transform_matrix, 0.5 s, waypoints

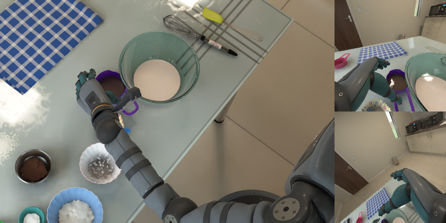R 471 -190 496, 68 57 -45, 64 -77 0, 96, tips 15 -12 123, 21 106 124, 4 106 125, -13 107 122, -28 104 102. L 619 75 59, 10 -58 -81, -99 5 -15, 96, tips 15 12 123, 21 -106 124, 4 -106 125, -13 -107 122, -28 -104 102. Camera 198 563 1401, 17 -37 -91, -79 -61 9
right matrix: 0.346 0.643 0.684 0.471 0.287 -0.766 0.575 -0.190 0.893 -0.002 -0.450 0.496; gripper: 0.096; thumb: 0.015 -0.012 0.123; index: 0.021 0.106 0.124; middle: 0.004 0.106 0.125; ring: -0.013 0.107 0.122; little: -0.028 0.104 0.102
left matrix: -0.133 -0.987 0.095 0.619 -0.816 0.055 -0.575 0.075 0.562 -0.154 -0.812 0.059; gripper: 0.096; thumb: 0.015 0.012 0.123; index: 0.021 -0.106 0.124; middle: 0.004 -0.106 0.125; ring: -0.013 -0.107 0.122; little: -0.028 -0.104 0.102

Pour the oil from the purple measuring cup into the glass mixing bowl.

right matrix: 0.344 0.643 0.684 0.471 0.288 -0.766 0.575 -0.190 0.894 -0.001 -0.449 0.496
left matrix: -0.133 -0.987 0.096 0.623 -0.817 0.054 -0.575 0.053 0.562 -0.154 -0.813 0.026
